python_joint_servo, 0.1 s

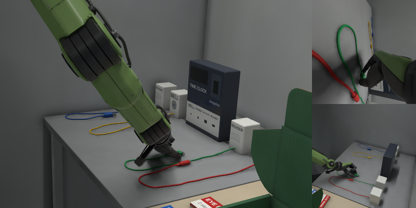R joints -32 44 77 17 -17, 332 -484 12, 57 -49 -66, 69 73 5, 10, tips 13 29 124, 15 65 125, 6 43 75, -10 40 66. Torso joints 825. Base. Camera -751 -728 484, 92 25 -29, 28 -96 4
arm.servo_j([-0.565, 0.772, 1.341, 0.295, -0.297])
arm.gripper.move(0.010)
arm.move_thumb(0.013, 0.029, 0.124)
arm.move_index(0.015, 0.065, 0.125)
arm.move_middle(0.006, 0.043, 0.075)
arm.move_ring(-0.010, 0.040, 0.066)
torso.move(0.825)
base.move(0.000, 0.000, 0.000)

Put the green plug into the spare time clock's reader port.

arm.servo_j([-0.560, 0.766, 1.329, 0.305, -0.302])
arm.gripper.move(0.000)
arm.move_thumb(0.015, 0.034, 0.124)
arm.move_index(0.015, 0.060, 0.125)
